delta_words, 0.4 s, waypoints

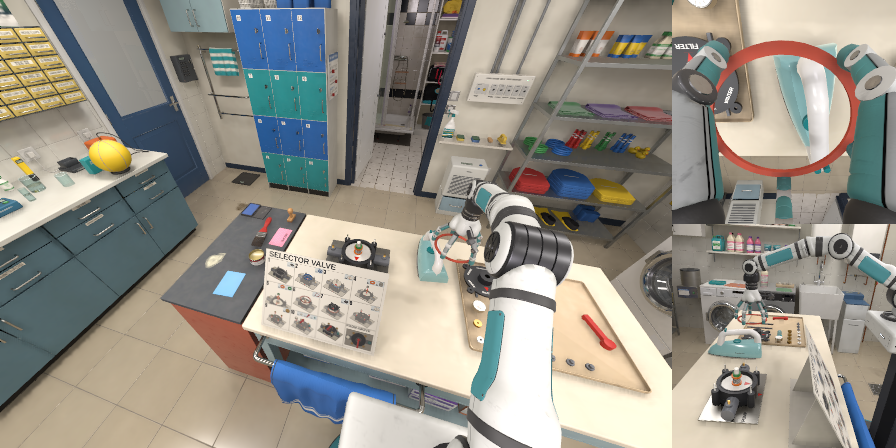R 467 668 626, -1 100 0, -35 0 94, 147, tips 0 -85 148, 79 -25 147, 47 65 148, -47 65 147, -79 -25 147. Base. Head 15 41. Camera 861, 0 66 75, 100 0 0

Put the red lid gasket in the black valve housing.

R left 148 up 11 away 35 tipnear 1 ccw 1 close 15t500507502i480507503m489487502r512485503l518508503 B500500500
